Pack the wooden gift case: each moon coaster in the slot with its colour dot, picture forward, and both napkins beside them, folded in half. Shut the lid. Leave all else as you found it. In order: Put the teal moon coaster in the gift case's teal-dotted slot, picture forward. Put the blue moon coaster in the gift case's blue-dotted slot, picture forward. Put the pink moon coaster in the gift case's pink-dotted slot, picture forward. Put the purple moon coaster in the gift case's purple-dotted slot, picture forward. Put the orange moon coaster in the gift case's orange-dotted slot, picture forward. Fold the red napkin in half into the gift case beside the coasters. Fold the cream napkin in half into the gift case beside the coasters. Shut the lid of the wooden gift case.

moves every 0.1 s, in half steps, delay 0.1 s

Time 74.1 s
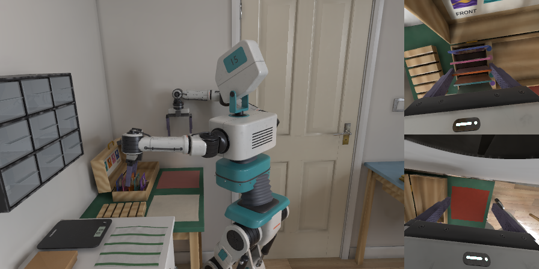C516 R460615651500600500600500497128e535555641 L397656573479598499500501600108e425580500

hold
hold
L500500500500500500510
hold
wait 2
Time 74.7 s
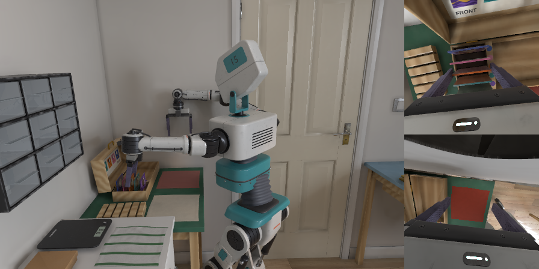C516 R460615651500600500600500497128e535555641 L396657573479598499500501600118e425580500

hold
hold
hold
R498510499500500500460 L500476500
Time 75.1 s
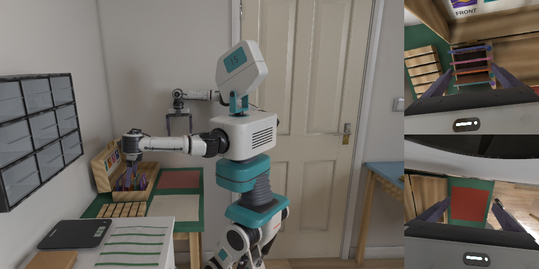C516 R460615651500600500600500497128e535555641 L397656573479598499500501600118e425580500

R499522497500500500460 L502450501500502500500
R499534497500500500460 L512430506498510499500
R497540496500498500500 L528428512496520498500e504468506
R496550495 L553452523492538494500
